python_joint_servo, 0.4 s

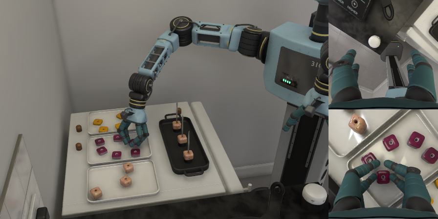R joints 101 71 -119 91 -87 47 -88, 554 -400 31, 39 11 -91, 28 -96 0, 6, tips 19 -14 128, 19 9 127, -19 22 130, -19 -22 130. L joints 118 47 -89 109 -64 104 -25, 399 163 283, 0 0 -100, 0 -100 0, 112, tips 19 66 131, 19 -66 131, -19 -66 131, -19 66 131. Torso joints 683. Base. Camera 1164 384 837, -59 -59 -56, -70 71 -1
right.servo_j([1.762, 1.243, -2.075, 1.583, -1.527, 0.828, -1.530])
right.gripper.move(0.006)
right.move_thumb(0.019, -0.014, 0.128)
right.move_index(0.019, 0.009, 0.127)
right.move_middle(-0.019, 0.022, 0.130)
right.move_ring(-0.019, -0.022, 0.130)
left.servo_j([2.065, 0.828, -1.550, 1.910, -1.118, 1.815, -0.430])
left.gripper.move(0.112)
left.move_thumb(0.019, 0.066, 0.131)
left.move_index(0.019, -0.066, 0.131)
left.move_middle(-0.019, -0.066, 0.131)
left.move_ring(-0.019, 0.066, 0.131)
torso.move(0.683)
base.move(0.000, 0.000, 0.000)

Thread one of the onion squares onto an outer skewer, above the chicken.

right.servo_j([1.929, 1.489, -1.956, 1.861, -1.467, 1.125, -1.776])
right.move_index(0.019, 0.009, 0.126)
right.move_middle(-0.019, 0.008, 0.126)
right.move_ring(-0.019, -0.008, 0.126)
left.servo_j([2.066, 0.829, -1.549, 1.911, -1.118, 1.815, -0.428])
